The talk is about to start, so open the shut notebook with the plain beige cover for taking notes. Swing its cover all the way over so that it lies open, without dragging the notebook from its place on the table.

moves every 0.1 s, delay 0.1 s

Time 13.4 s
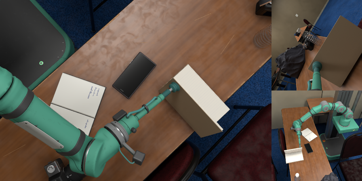C585 R530695267575526560525574437000e417622278

R490494488514501489500
R493496490511501491500
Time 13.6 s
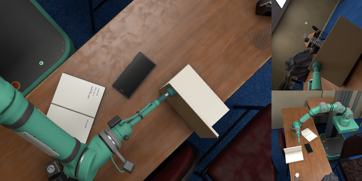C585 R528694264578512562531578446000e417629274

R495497493508501493500
R497497497505501496500
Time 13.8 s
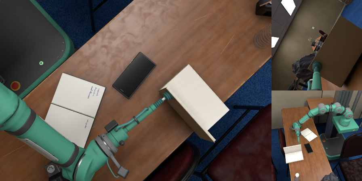C585 R526693262578503562535580452000e416633272

R499498500
Re502492497
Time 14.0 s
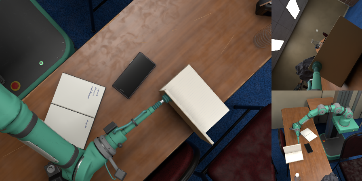C585 R526693261579499562537581454000e416634272

Re502492497
hold
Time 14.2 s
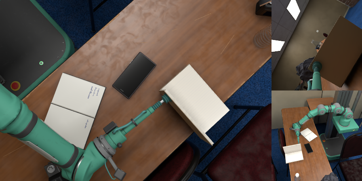C585 R526693261579499562537581454000e417634272

hold
R500499501499500500530
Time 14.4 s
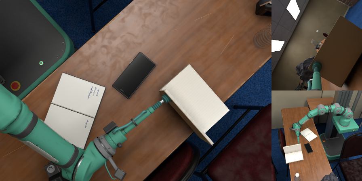C585 R526693261579499562537581454000e417634272

R499499500
R496500498498500502500
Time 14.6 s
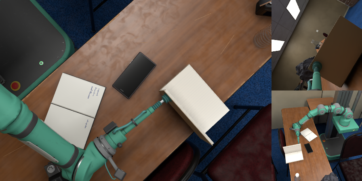C585 R526693261579499562537581454000e416634271

R492502495497501504500
R487505490494501507500
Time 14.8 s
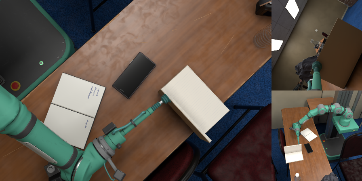C585 R524694260579503561535580452040e415632271

R483509485492500509500
R481512484490499511500
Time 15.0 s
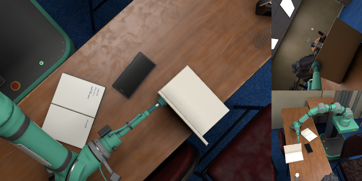C585 R521696256579511561529580447040e413628270

R480517485489499512500
R482517485489500512500
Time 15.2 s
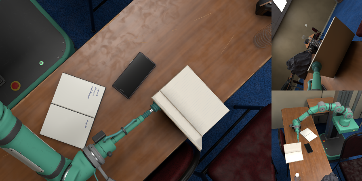C585 R516699253577523560523578441040e410625270

R484520487489500513500
R485520488489500513500
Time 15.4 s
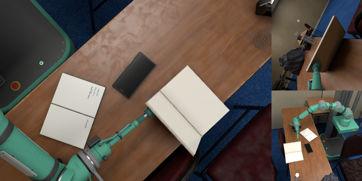C585 R513704250574535557515574435040e409622270

R485520488489500513500
R487520489488500513500
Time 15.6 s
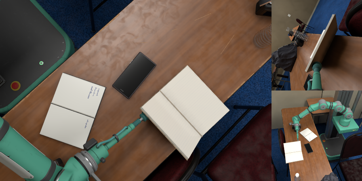C585 R509709247571546554508570429040e408620270

R489520491488500513500
R491519494490500512500
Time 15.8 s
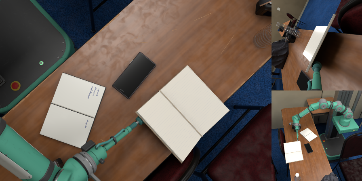C585 R507713245566557550502564424040e408617272

R493518495491500510500
R495515497492500508500
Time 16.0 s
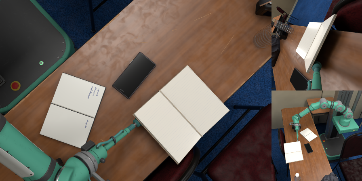C585 R505718243561565546497559420040e409616273

R497511499494500507500
R499505500
